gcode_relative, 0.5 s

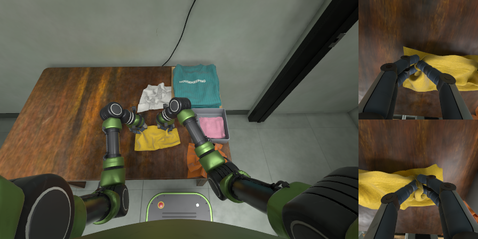R 506 71 50, 5 2 -100, 15 -99 -1, 0, tips 0 -6 147, 12 6 148, -12 6 148. L 496 215 50, 9 -1 -100, 8 -100 2, 0, tips 0 6 147, 12 -6 148, -12 -7 148. Base. Head 0 60. Camera 100 1 859, 50 0 -87, 0 -100 0

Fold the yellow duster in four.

T1 G91 G1 X-0.3 Y-0.2 Z4.8 A0.0 B-0.7 C-0.9 S0.0
T2 G91 G1 X-0.1 Y0.4 Z4.6 A-0.1 B-0.5 C0.5 S0.0
